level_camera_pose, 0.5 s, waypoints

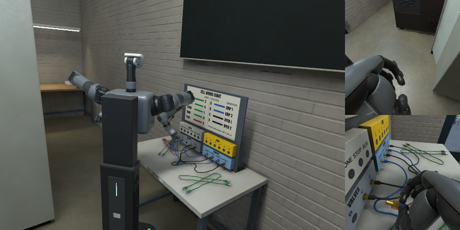R 81 694 1708, 45 86 25, 36 8 -93, 0, tips 17 33 107, 25 55 109, 6 45 63, -14 43 56. L -587 583 1724, -39 87 32, 24 -24 94, 8, tips 17 -29 107, 25 -64 108, 6 -43 74, -13 -40 67. Base. Camera 807, 2 27 96, 100 -6 0
R520673677545586525536508407000t500500500i500500500m500500500r500500500 L353646681461587532524476594008t500500500i500500500m500500500r500500500 B500500500

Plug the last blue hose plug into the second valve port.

R527689683544586526537509407000t505517490i499483488 Lr500500501
